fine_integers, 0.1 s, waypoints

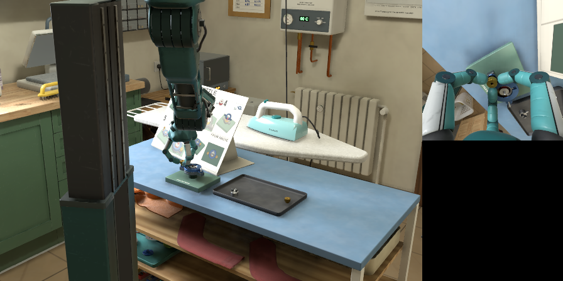R -1 476 60, 0 0 -100, 100 0 0, 21, tips 0 -19 137, 17 10 137, -16 9 137. Base. Camera 307 -1081 691, -13 94 -32, 99 14 1
-96,47560,5977,22203,22215,-4,2139,0,-1883,13652,1677,968,13698,-1628,940,13666,0,0,0

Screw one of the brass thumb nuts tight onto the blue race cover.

-126,47629,5988,17727,25925,10,2083,0,-1874,13645,1535,865,13695,-1531,911,13670,67,0,8
